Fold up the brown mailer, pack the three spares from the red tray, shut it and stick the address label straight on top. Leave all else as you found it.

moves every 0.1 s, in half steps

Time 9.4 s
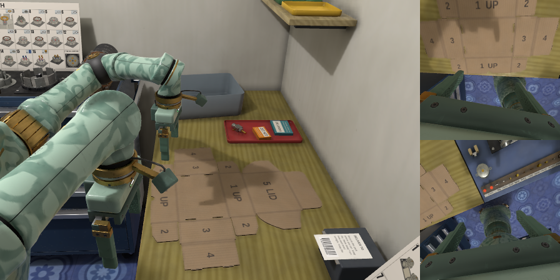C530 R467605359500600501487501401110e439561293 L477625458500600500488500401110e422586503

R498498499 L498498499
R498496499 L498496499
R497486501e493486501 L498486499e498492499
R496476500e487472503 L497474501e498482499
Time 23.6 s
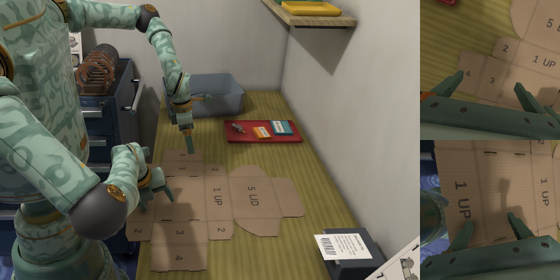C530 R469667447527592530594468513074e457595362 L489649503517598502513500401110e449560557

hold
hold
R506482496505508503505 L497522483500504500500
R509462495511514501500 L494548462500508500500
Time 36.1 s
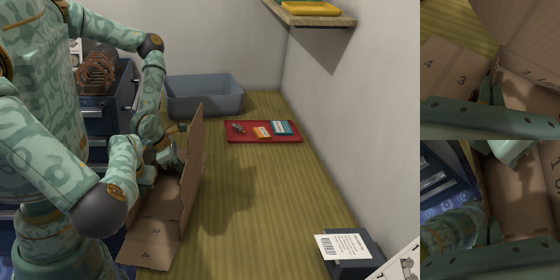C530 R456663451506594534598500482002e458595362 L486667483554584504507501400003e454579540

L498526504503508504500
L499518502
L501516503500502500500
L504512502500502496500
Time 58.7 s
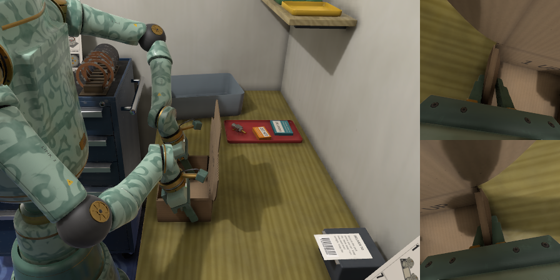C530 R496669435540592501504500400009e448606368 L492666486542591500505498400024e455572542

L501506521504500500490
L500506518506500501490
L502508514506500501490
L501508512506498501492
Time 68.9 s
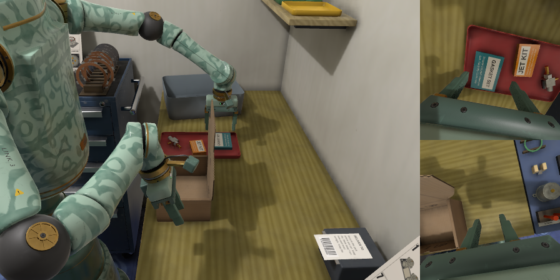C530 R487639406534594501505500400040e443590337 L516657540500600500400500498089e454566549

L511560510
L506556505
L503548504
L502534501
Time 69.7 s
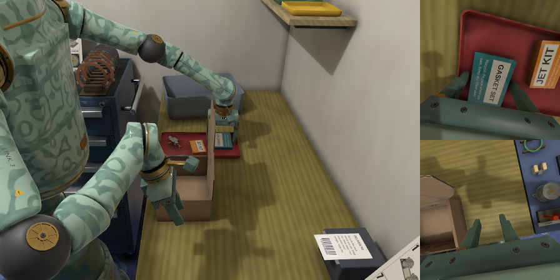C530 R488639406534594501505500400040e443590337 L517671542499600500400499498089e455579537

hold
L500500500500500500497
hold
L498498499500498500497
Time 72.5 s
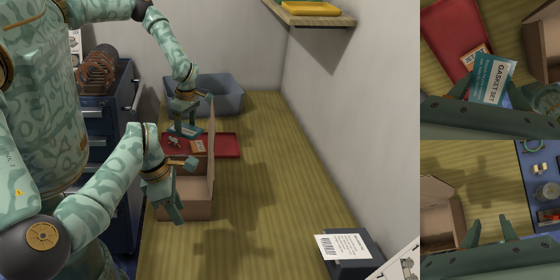C530 R488639406534594501505500400040e443590337 L484647517500600499453500412074e444553563

L494492381501450503500
L505492382500458500500
L511494383500462500500
L513498382500466500500
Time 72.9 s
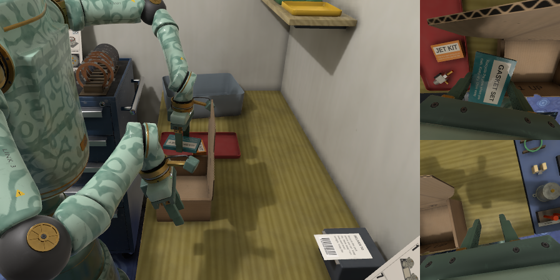C530 R488639406534594501505500400040e443590337 L484646492500600500484500401074e457552547

L515510387500468500500
L514526398498472499500
L511562436498482499500
L508592475
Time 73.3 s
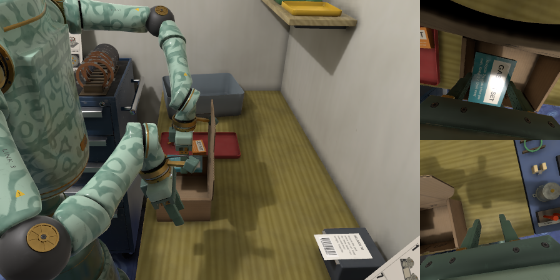C530 R488639406534594501505500400040e443590337 L486652472500600500503500400074e464558528

L505596498
L504576502
L503550504
L499532502498500499510
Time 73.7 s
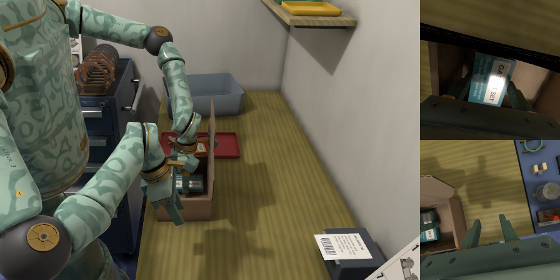C530 R488639406534594501505500400040e443590337 L487668471500600500504500400074e462570524

L498516504
L500504504501500498500
hold
hold
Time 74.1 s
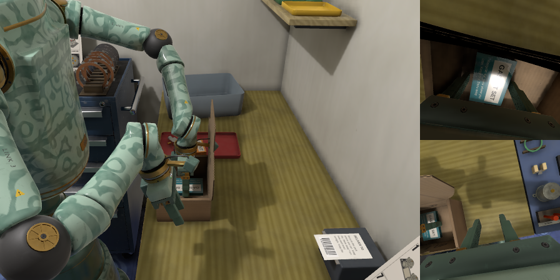C530 R488639406534594501505500400040e443590337 L487670472500600500504500400084e462572524

hold
L498470499
L496438500e509450513
L496408500e510428520
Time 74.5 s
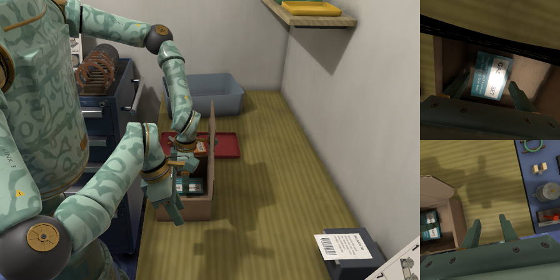C530 R488639406534594501505500400040e443590337 L487664471500600500504500400084e463567525

L494396508500502500500e506422529
L490412538499510502500
L486440573499518502500
L484472601501524503500
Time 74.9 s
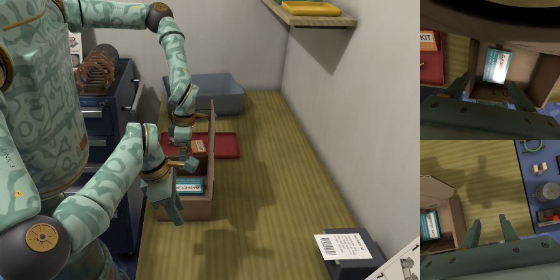C530 R488639406534594502505500400040e443590337 L485647479501600499497499400084e462554536

L482492614502528501500
L485502617500532500500
L489504617500538500500
L498508617500548500500
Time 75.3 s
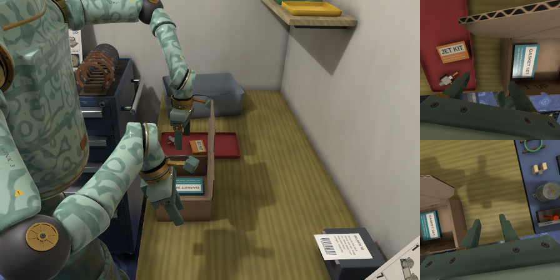C530 R488639406534594501505500400040e443590337 L483646503501600499474499403084e451552556

L507514613500562500497
L520520590502574501500
L529524563502584501500
L535528537500590500497e503522495
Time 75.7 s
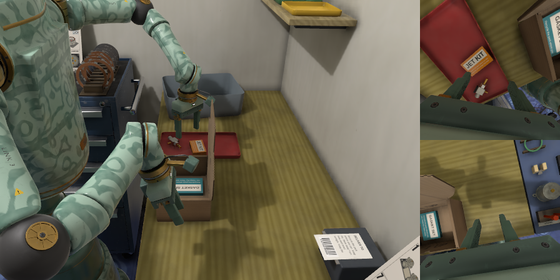C530 R487639406534594501505500400040e443590337 L487650522499600499430499428081e443556564

L537528525501588498500e511522487
L532524516501576498497e509522487
L523518511501560498500e508520488
L513510506499534497497
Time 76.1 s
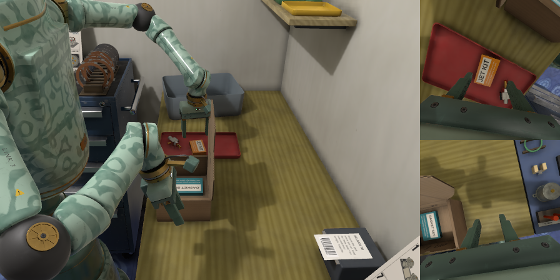C530 R488639406534594501505500400040e443590337 L493655526499600500403499475075e445561562

hold
L500500500500502500497
L500498500
hold
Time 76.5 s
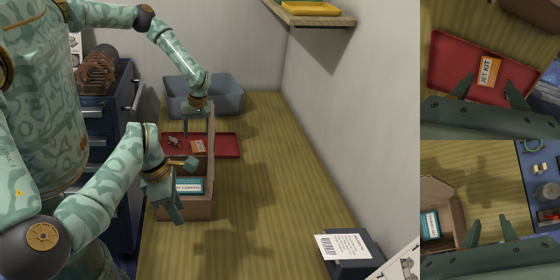C530 R488639406534594501505500400040e443590337 L494656526499600500402499481069e445561562

L500502500
L501522503
L503542504500502500500
L504554502
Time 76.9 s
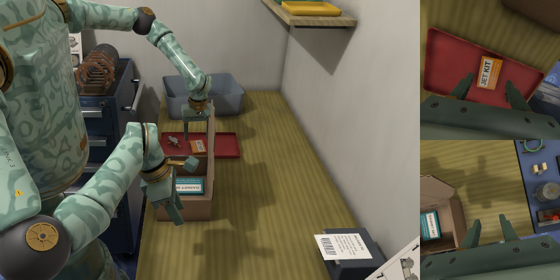C530 R487639406534594501505500400040e443590337 L494659527499600500402499481069e446564560

L502552501
L500542500
L500528500
L500514500
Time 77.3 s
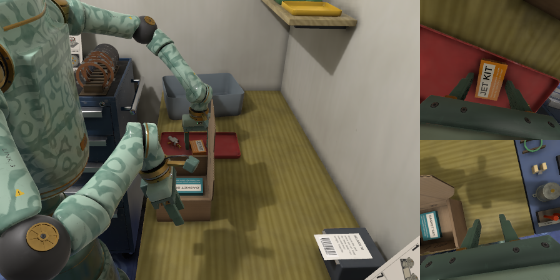C530 R488639406534594501505500400040e443590337 L495669527499600500402499481069e446570557

hold
hold
L500498500501500498497
hold
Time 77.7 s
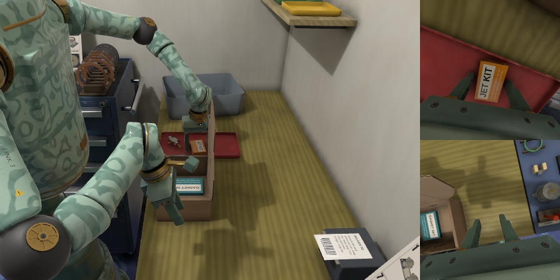C530 R488639406534594501505500400040e443590337 L495670527499600500402499482069e446570557

L498500499500500500497
hold
L500500500500500500497
L500498500
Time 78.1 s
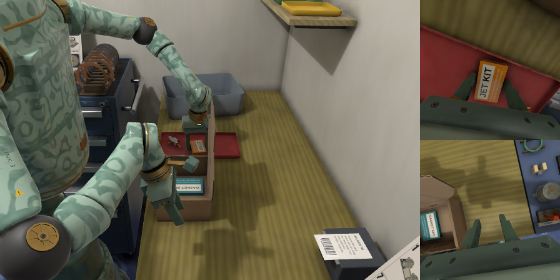C530 R488639406534594501505500400040e443590337 L495670527500600500402500482060e446571557

L500498500500500500497
hold
L500500500500500500497
hold
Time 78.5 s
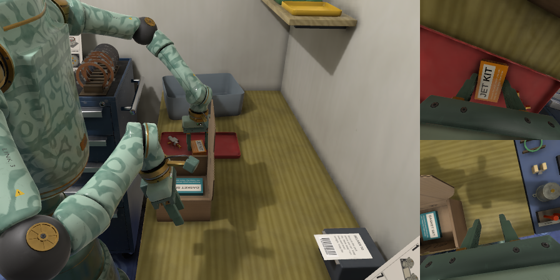C530 R488639406534594501505500400040e443590337 L495670527500600500402500482054e446571557

L498498499500500500497
hold
L499498502500500500497
hold
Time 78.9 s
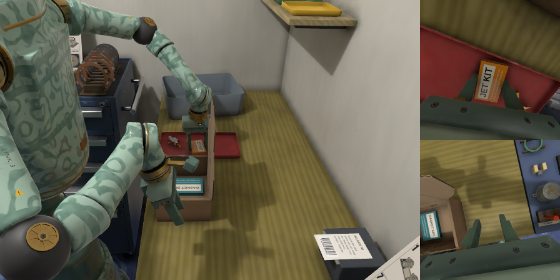C530 R488639406534594501505500400040e443590337 L495670527500600500402500482050e446570557

L500492500
L498456499
L500424500e495448524
L500436500
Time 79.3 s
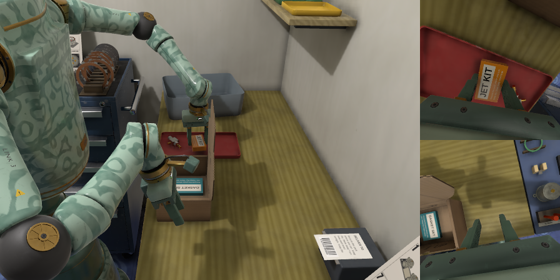C530 R488639406534594501505500400040e443590337 L495664527500600500402500482049e446565560

hold
hold
hold
L491488496500480500500
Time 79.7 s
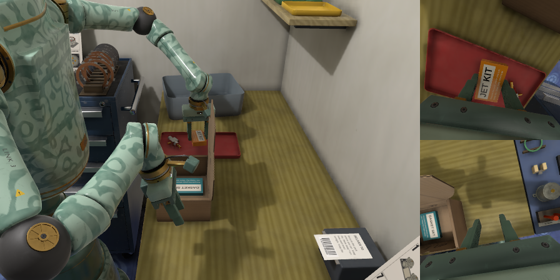C530 R488639406534594501505500400040e443590337 L495659527500600500402500482049e446563561

L480478490500458500500
L469468485500438500500
L465464481500426500500
L465462476500420500500
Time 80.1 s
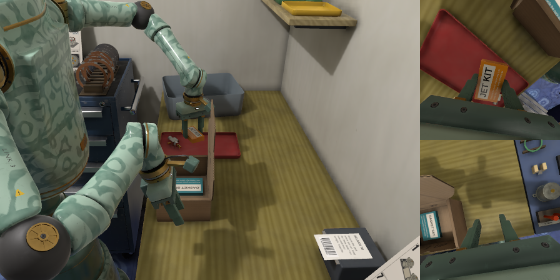C530 R488639406534594501505500400040e443590337 L489653524500600500417500444049e443558564

L465464467499418502500
L472470439501422503500e523470480
L479478407501426503500
L490484388502438501500
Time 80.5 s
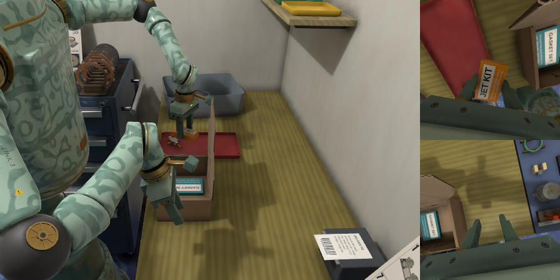C530 R487639406534594501505500400040e443590337 L484647512500600500459500409049e447553560

L498490386500450500500
L507494385500460500500
L512496385497466501500
L514500385497470501500
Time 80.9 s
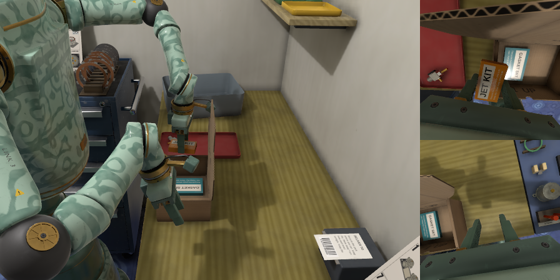C530 R488639406534594501505500400040e443590337 L484646488500600500489500401049e459552544

L514512393500474500500
L512548426500482500500
L511582463498490499500
L506588492
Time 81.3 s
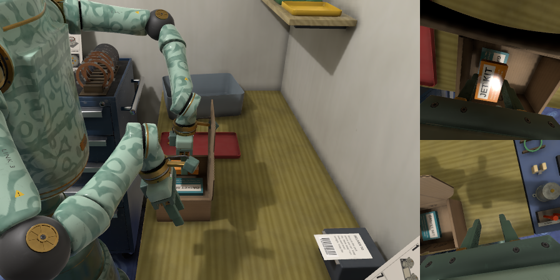C530 R488639406534594501505500400040e443590337 L487655471499600500504500400049e464561528

L504572502
L501550503
L501530503501500498510
L500512500
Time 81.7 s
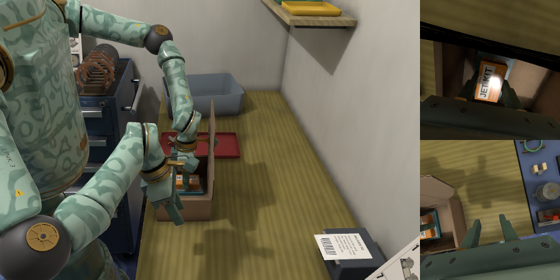C530 R488639406534594501505500400040e443590337 L487667471500600500504500400059e462569525

L499504502
hold
hold
hold
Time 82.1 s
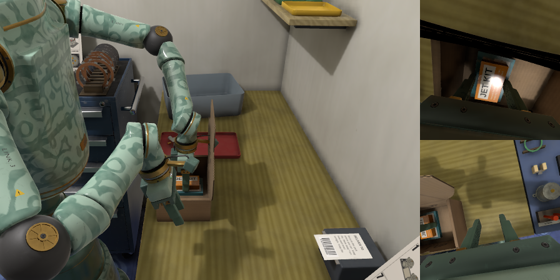C530 R488639406534594501505500400040e443590337 L487667472500600500504500400059e462570525

L498470499
L497440501e509450513
L495410502500502500500
L489402513
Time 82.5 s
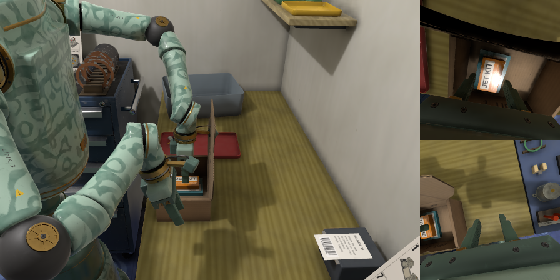C530 R488639406534594501505500400040e443590337 L487656472500600500504500400059e464561527

L482424547500508500500
L475456583500514500500
L468484607499520502500
L467496613501522503500
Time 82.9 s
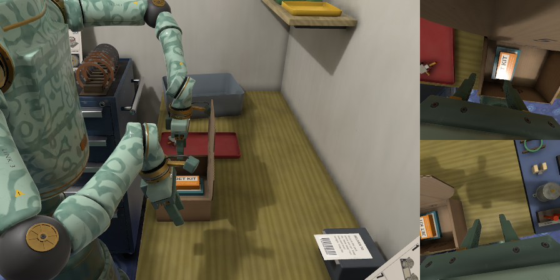C530 R488639406534594501505500400040e443590337 L483645483501600499497499400059e459552543

L469504614501526503500
L472508611500534500500
L472518611500550500500
L473526609500566500500
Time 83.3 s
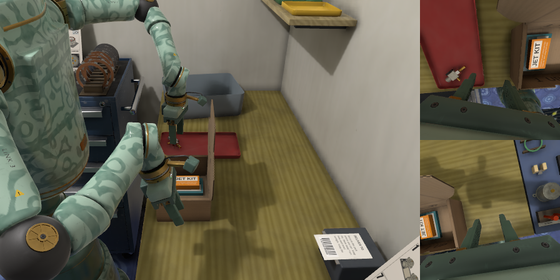C530 R488639406534594502505500400040e443590337 L477647510500600499469499405059e446553562

L476530608500576500500e424526565
L478530605500576500500
L479526592503566499500
L485518571501552498500
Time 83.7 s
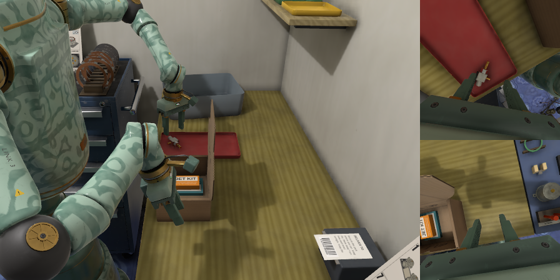C530 R488639406534594501505500400040e443590337 L473653529500600499430499429059e431557574

L491510540500530500500
hold
hold
hold
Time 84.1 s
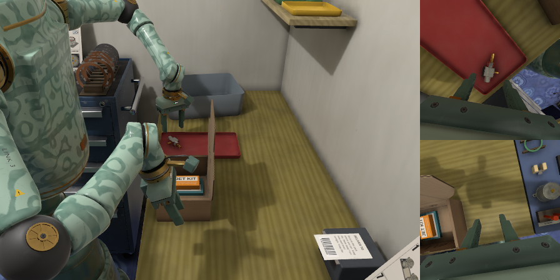C530 R488639406534594501505500400040e443590337 L471655537500600499418499443059e428557576

hold
L497522501
L496546500
L496558500
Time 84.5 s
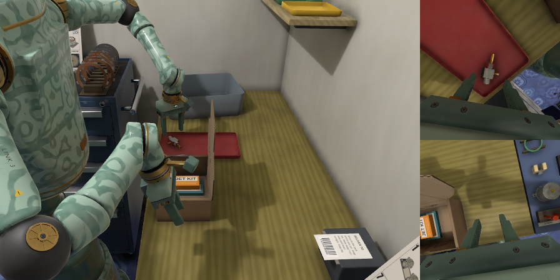C530 R487639406534594501505500400040e443590337 L471658537499600500418499443059e429560575

L497554501
L498544499
L498530499
L500516500
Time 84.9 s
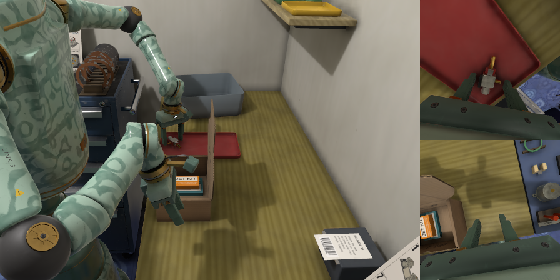C530 R488639406534594501505500400040e443590337 L471669537499600500418499443059e431565572

hold
hold
L498498499500498500495
hold
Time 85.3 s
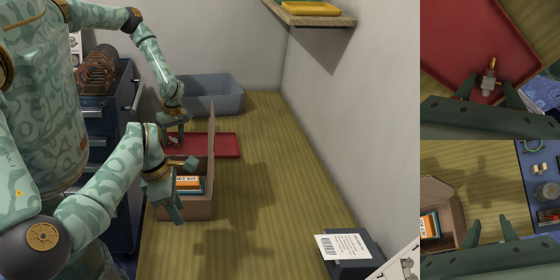C530 R488639406534594501505500400040e443590337 L471670537499600499418499442054e432565572

L500498500500500500495
hold
L499500502500500500495
hold
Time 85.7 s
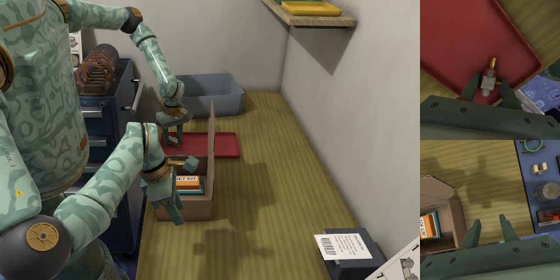C530 R488639406534594501505500400040e443590337 L471670537499600499418499442046e432565572

L498500499500500500495
hold
L500492500
L500456500
L500422500
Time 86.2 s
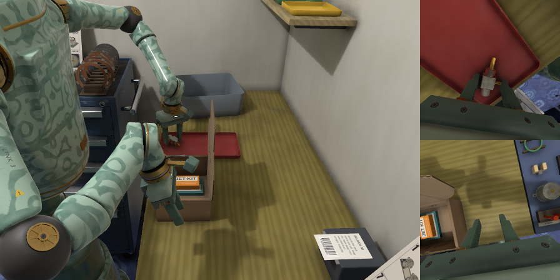C530 R488639406534594501505500400040e443590337 L471669537499600499418499442045e430564573

L500436500
hold
hold
hold
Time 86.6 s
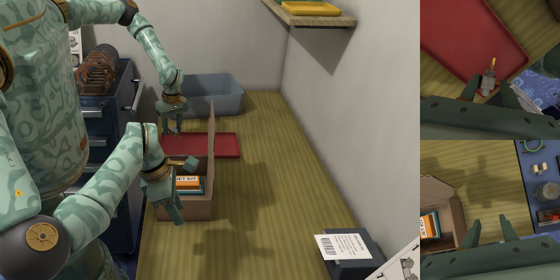C530 R487639406534594501505500400040e443590337 L471659537499600499418499442045e428560575

L504488473501482498500e519492489
L511476445501462498500
L519466420502446501500
L522462406501434503500
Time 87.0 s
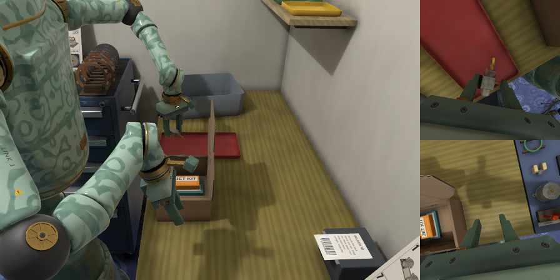C530 R487639406534594501505500400040e443590337 L473655527500600500434500425045e434558572

L523458398500428500500
L521460394500430500500
L520468392500442500500
L518478391500456500500e569486423
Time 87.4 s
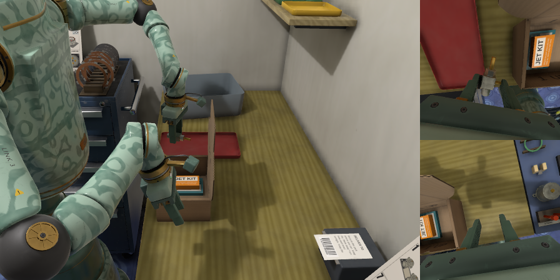C530 R487639406534594501505500400040e443590337 L477647505500600500476500403045e448555560

L519488389500470500500e564496415
L517494388500482500500e557502412
L513496386498486499500e549506408
L513498386498488499500
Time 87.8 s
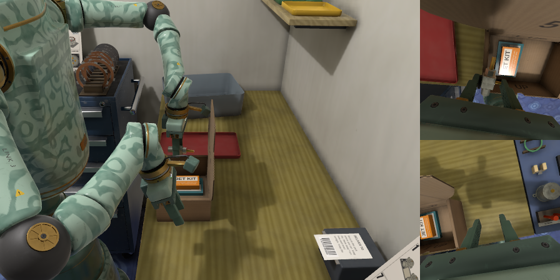C530 R488639406534594501505500400040e443590337 L480646484500600501491500400045e460555541

L515498387498488499500
L514500389498488499500
L515512396498490499500
L514532409500490500500
